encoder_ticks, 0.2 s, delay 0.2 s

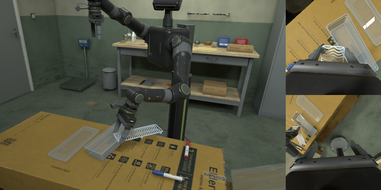R joints 119 -10 7 28 -115 36, 594 108 1243, 0 0 -100, 0 -100 0, 110. L joints 29 44 70 44 -79 -8, 621 520 840, 40 0 -92, -1 -100 0, 77. Torso joints 688. Camera 891 1292 1388, -42 -82 -39, -90 44 2
3404,1935,2129,2363,735,2457,110,2374,2554,2840,2548,1147,1960,77,688

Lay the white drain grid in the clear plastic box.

3404,1935,2128,2363,735,2457,110,2464,2473,2755,2372,1158,2158,67,688
